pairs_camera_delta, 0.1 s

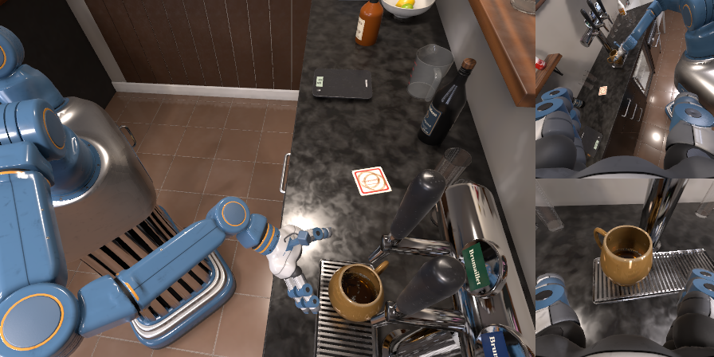R 105 184 640, 83 50 25, -31 79 -53, 115, tips 0 -81 109, 15 80 112, -15 80 112. L -303 -507 643, 45 89 -1, -87 44 23, 115, tips 0 72 116, 15 -71 117, -15 -71 117. Camera 1715, -6 -58 -81

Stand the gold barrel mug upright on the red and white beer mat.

R: position x=+16 y=+14 z=+10 rotation rx=-0.7 ry=+1.7 rz=-1.2 thumb thumb_x=+0 thumb_y=+1 thumb_z=+1 index index_x=+0 index_y=+0 index_z=+0 middle middle_x=+0 middle_y=+0 middle_z=+0 | L: position x=+0 y=+0 z=+0
